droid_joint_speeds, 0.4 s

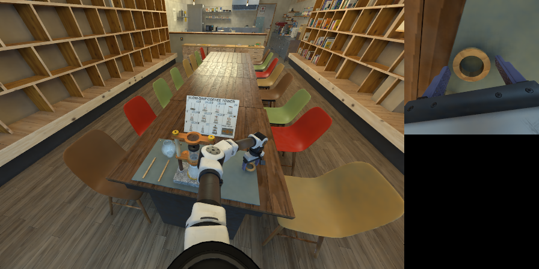R joints -13 78 100 58 95 75 100, 855 -183 753, 0 0 -100, -55 84 0, 88. Torso joints 672. Base. Head 10 40. Camera 254 15 1474, 76 14 -64, 18 -98 0

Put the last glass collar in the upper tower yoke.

[0.00, 0.00, 0.00, -0.01, 0.00, 0.00, 0.00, 0.57, 0.000, 0.000, 0.000, 0.000, 0.00, 0.00]
